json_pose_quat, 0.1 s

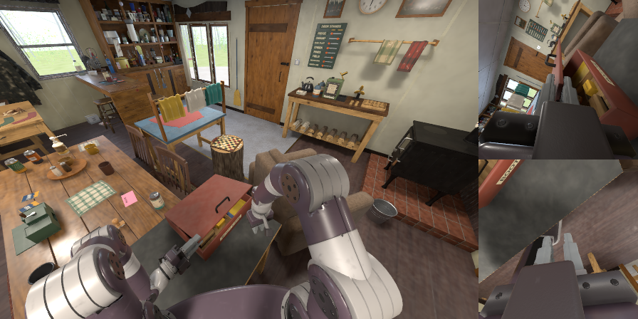R 354 -133 240, 0 0 -100, 27 -96 0, 21. L 354 124 205, 70 -72 0, -23 -23 -95, 14. Base. Camera 26 -10 897, 77 -10 -63, -13 -99 0
{"right": {"position": [0.354, -0.133, 0.240], "rotation": [0.002, -0.990, -0.138, 0.001], "gripper": 0.021}, "left": {"position": [0.354, 0.124, 0.205], "rotation": [0.155, -0.370, 0.602, -0.690], "gripper": 0.014}, "base": [0.000, 0.000, 0.000]}

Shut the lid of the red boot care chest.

{"left": {"position": [0.349, 0.119, 0.181], "rotation": [0.180, -0.349, 0.617, -0.682]}}
